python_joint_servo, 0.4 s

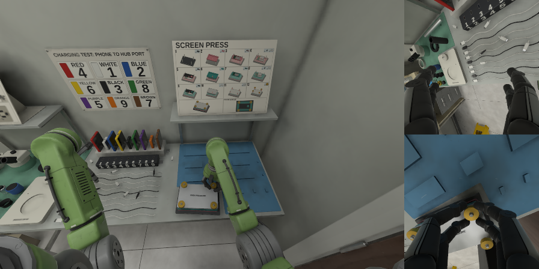R joints -22 -6 60 63 69 -158 -157, 477 -37 70, 0 0 -100, -38 -93 0, 11, tips 18 -15 147, 18 12 145, -18 15 147, -18 -11 145. L joints 33 -29 94 65 116 130 164, 417 505 223, 19 47 -86, -26 -82 -50, 126, tips 18 74 147, 18 -74 146, -18 -74 146, -18 74 147. Torso joints 671. Base. Camera 116 4 724, 74 3 -68, 4 -100 0
right.servo_j([-0.385, -0.112, 1.043, 1.100, 1.200, -2.758, -2.740])
right.gripper.move(0.011)
right.move_thumb(0.018, -0.015, 0.147)
right.move_index(0.018, 0.012, 0.145)
right.move_middle(-0.018, 0.015, 0.147)
right.move_ring(-0.018, -0.011, 0.145)
left.servo_j([0.584, -0.504, 1.642, 1.132, 2.024, 2.272, 2.854])
left.gripper.move(0.126)
left.move_thumb(0.018, 0.074, 0.147)
left.move_index(0.018, -0.074, 0.146)
left.move_middle(-0.018, -0.074, 0.146)
left.move_ring(-0.018, 0.074, 0.147)
torso.move(0.671)
base.move(0.000, 0.000, 0.000)

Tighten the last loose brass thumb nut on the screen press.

right.servo_j([-0.385, -0.112, 1.044, 1.099, 1.200, -2.758, -2.740])
right.gripper.move(0.000)
right.move_index(0.018, 0.002, 0.142)
right.move_ring(-0.018, 0.003, 0.139)
left.move_middle(-0.018, -0.074, 0.147)
